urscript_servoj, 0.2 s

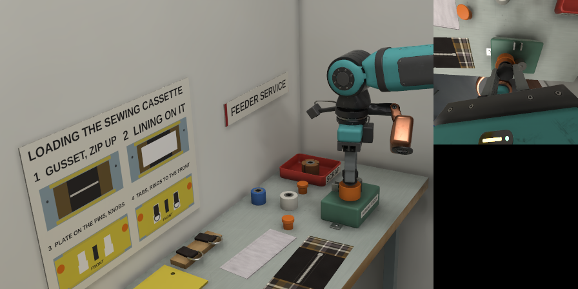R joints -8 -8 109 0 79 161, 570 68 112, 0 0 -100, 45 -89 0, 31. Camera -63 1067 661, 67 -64 -37, -71 -70 -7
servoj([-0.1321, -0.1371, 1.8948, 0.0008, 1.3804, 2.8018])
rq_move(184)

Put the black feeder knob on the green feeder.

servoj([-0.1317, -0.1370, 1.8948, 0.0005, 1.3816, 2.8874])
rq_move(207)
